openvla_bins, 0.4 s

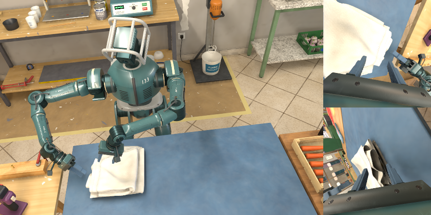R -410 340 1405, 77 60 20, -52 41 74, 52. L -271 258 1338, -36 68 64, -93 -18 -33, 60. Base. Camera 1289, -6 -70 -72

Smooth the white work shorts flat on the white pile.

123 136 118 127 129 127 88 128 128 128 128 128 128 140 128 128 128
